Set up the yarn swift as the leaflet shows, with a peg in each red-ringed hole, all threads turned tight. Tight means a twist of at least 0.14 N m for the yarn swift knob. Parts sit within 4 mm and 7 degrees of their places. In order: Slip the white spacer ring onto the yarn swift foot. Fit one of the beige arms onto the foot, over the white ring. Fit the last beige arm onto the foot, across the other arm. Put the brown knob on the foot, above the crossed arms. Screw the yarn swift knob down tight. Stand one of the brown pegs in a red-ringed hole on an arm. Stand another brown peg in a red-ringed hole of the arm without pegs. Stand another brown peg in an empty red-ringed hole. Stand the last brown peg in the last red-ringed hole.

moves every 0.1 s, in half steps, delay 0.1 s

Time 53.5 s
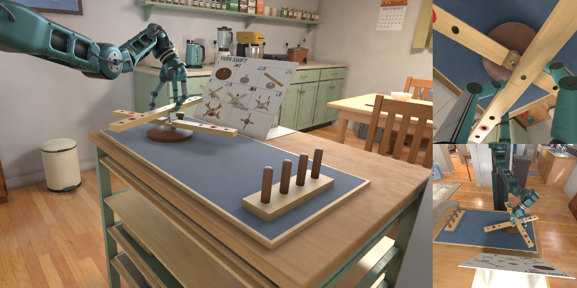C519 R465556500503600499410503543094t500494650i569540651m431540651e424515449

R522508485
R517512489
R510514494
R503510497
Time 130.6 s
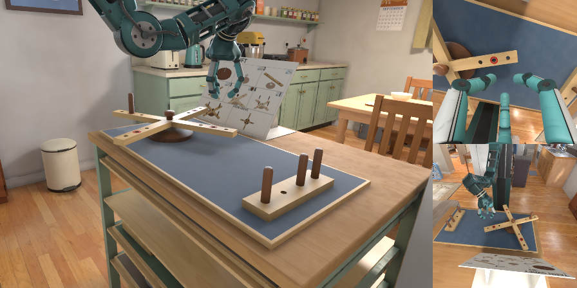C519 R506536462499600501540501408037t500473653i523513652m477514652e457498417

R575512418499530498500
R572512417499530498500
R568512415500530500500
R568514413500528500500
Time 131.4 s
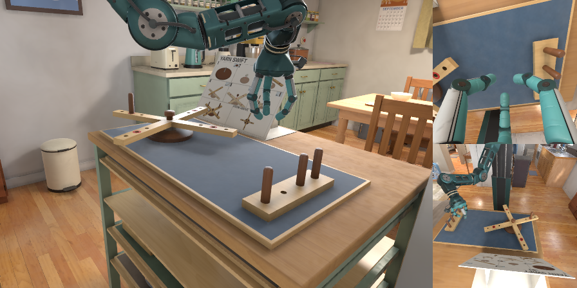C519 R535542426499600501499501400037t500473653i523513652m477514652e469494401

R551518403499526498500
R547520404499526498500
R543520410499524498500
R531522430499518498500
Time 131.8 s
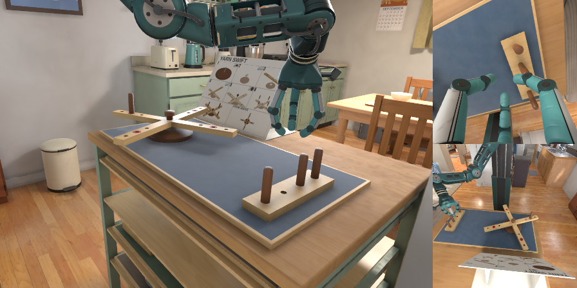C519 R545546407499600501480500402037t500473653i523513652m477514652e475489392

R520518451499512498500
R510512477
R504506491
R500502500500500500500
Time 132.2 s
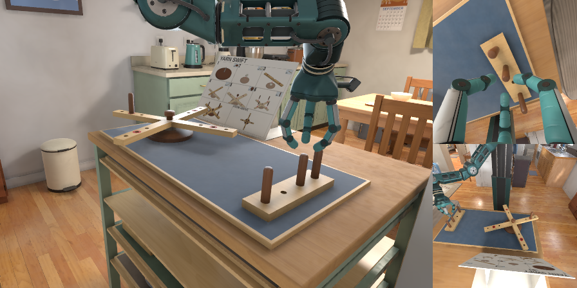C519 R549549398500600500473500404037t500473653i523513652m477514652e479485387

hold
hold
hold
R500518500
R499534498499500498500
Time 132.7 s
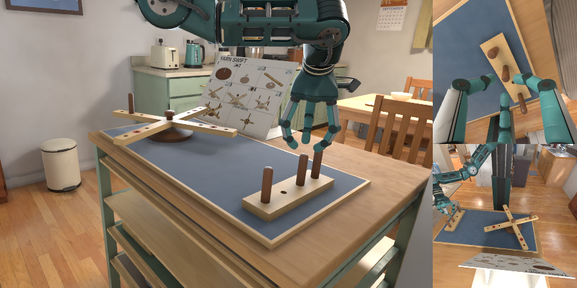C519 R549549398500600501473500404037t500473653i523513652m477514652e479485387

R499540498
R499538498
R500528500
R500518500
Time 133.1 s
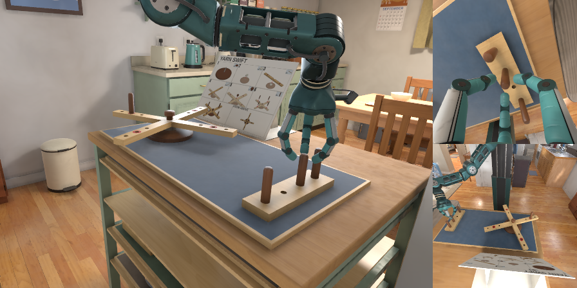C519 R549556398500600500473500404037t500473653i523513652m477514652e480483387

R500508500
hold
hold
hold
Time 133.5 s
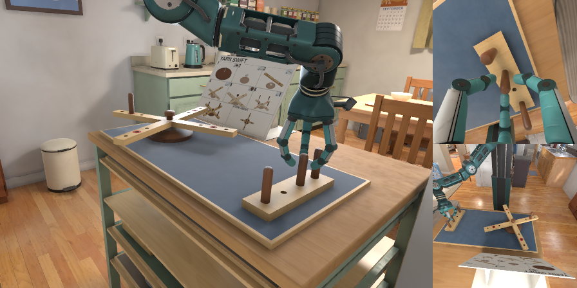C519 R549559398500600500473500404037t500473653i523513652m477514652e481482387

Rt500505500i496498500m504498500
hold
Rt500505500i496498500m504498500
Rt500505500i496498500m504498500
Rt500505500i496498500m504498500
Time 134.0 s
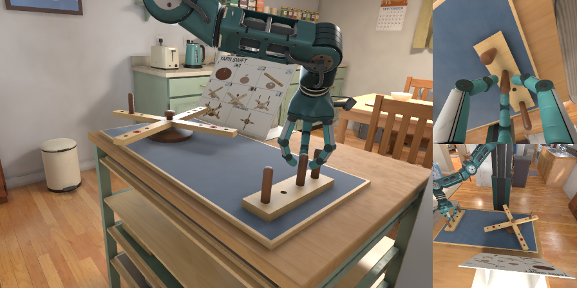C519 R549559398500600500473500404029t500478653i520511652m480512652e481482387

Rt500505500i496498500m504498500
Rt500505500i496498500m504498500
Rt500505500i496498500m504498500
Rt500505500i496497500m504498500
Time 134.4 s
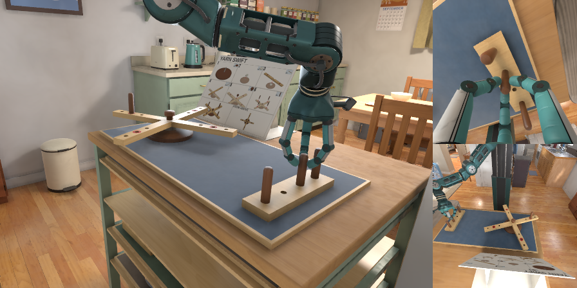C519 R549559398500600500473500404018t500484653i515509652m484509652e481482387

R501496502t500505497i494496497m506496497
R501476502t500515491i481489488m518489488
R496454509t500523485i471483478m529484478
R476450537500498500500t500525484i469482475m530482476
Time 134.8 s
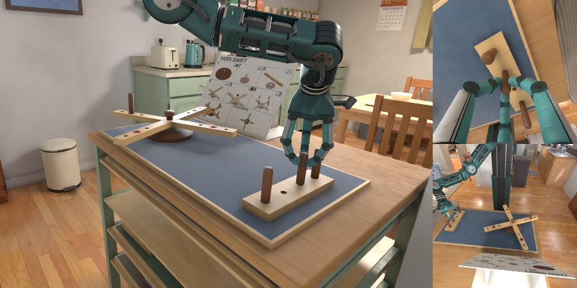C519 R549557398500600500473500404013t500487652i514508652m486508652e480483387

R454460571t500524485
R438472593
R436476599i470483476
R435482597498498501500
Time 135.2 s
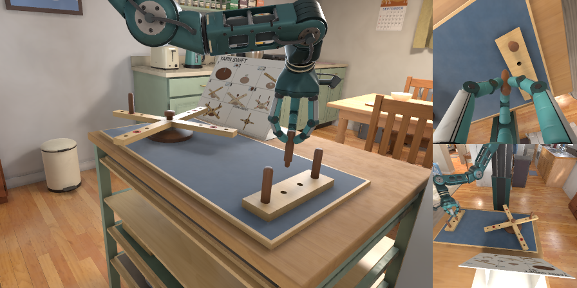C519 R541548410501600500474500404012t500488651i513508652m487508652e470493393

R438482598
R437484596501498502500
R438484598
R439486599501498502500
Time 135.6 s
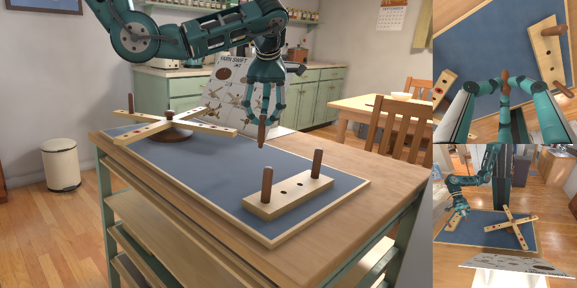C519 R528545430500600499475500403012t500488651i513508652m487508652e460500401

R442486600
R444486601500498500500
R445488603
R448490604500498500500
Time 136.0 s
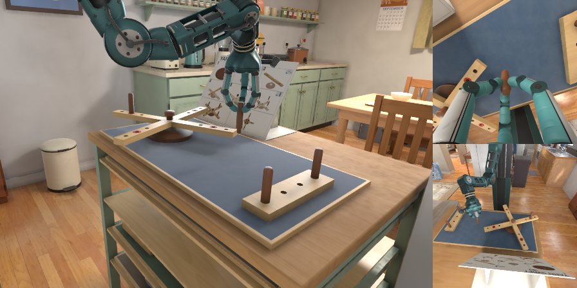C519 R516542450500600499476499403012t500488651i513508652m487508652e453503409

R450490603
R451490605503498501500
R451490605503498501500
R452492606
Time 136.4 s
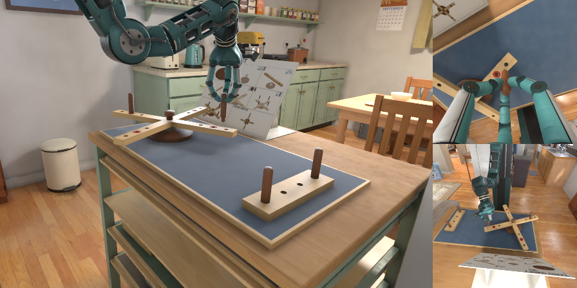C519 R505540472500600499477499403012t500488651i513508652m487508652e450502418

R452494606500498500500
R452494606
R452496606
R451498605502498499500
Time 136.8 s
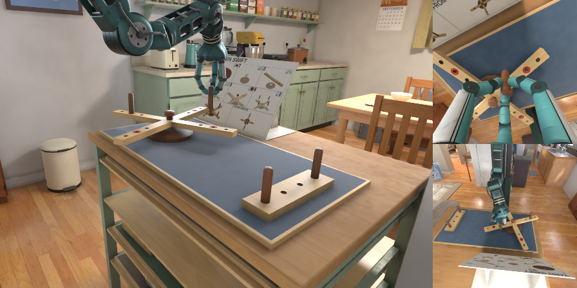C519 R495538494500600499478499402012t500488651i513508652m487508652e449498430

R448498604
R447500602502498499500
R451504596
R457508578
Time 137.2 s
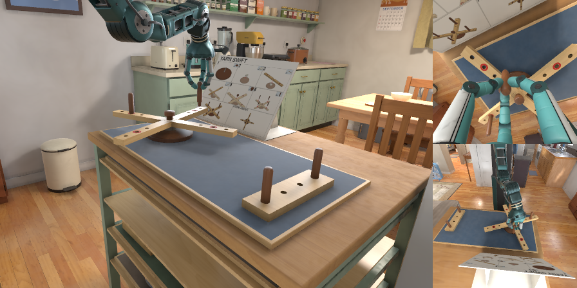C519 R485538515500600499479499402012t500488651i513508652m487508652e446490443

R469510557
R482510530
R492506511
R498506501
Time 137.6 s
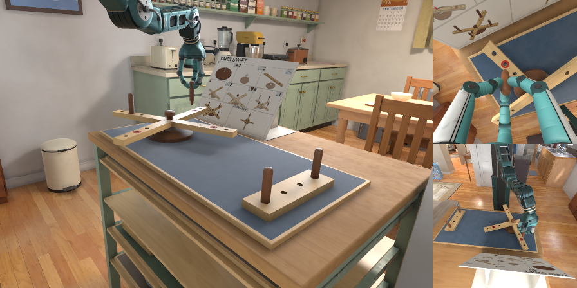C519 R478540528500600499480499402012t500488651i513508652m487508652e444483452

R499506498
hold
hold
R500502500
